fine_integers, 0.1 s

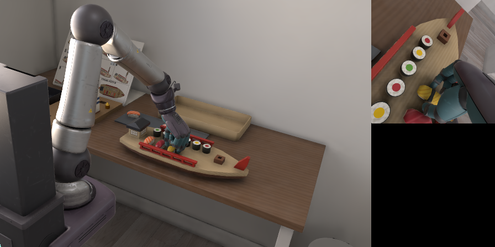R 445 -111 66, 0 21 -98, 2 -98 -21, 18, tips 15 24 125, 15 70 126, 6 43 74, -9 40 66, -22 40 59. Base. Camera -534 -589 721, 81 37 -46, 46 -88 10
44486,-11080,6636,-29315,-355,6,1818,1502,2359,12463,1544,7014,12553,620,4339,7406,-945,4003,6559,-2159,3969,5873,0,0,0

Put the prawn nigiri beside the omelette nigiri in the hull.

44491,-11093,7084,-29315,-356,4,1834,1519,2331,12472,1532,7035,12557,617,4353,7443,-947,4004,6580,-2153,3919,5898,-15,10,0
